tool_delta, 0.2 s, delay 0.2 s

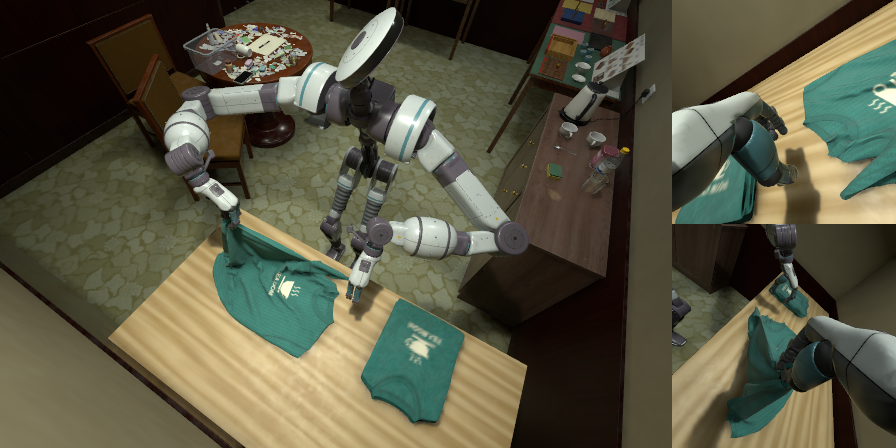R -338 922 637, -7 99 -9, 86 1 -51, 0, tips 15 58 150, 30 71 156, 5 76 157. L 124 1082 455, -1 100 -4, 33 4 94, 61, tips 21 -17 153, 30 -98 154, 6 -98 155. Base. Camera 2012, 4 83 56, 100 -5 0

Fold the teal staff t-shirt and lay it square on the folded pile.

R500499499500500500500t511527486i499470486m501479490 L490530527497500500501t500500500i501500500m500500500 B500500500
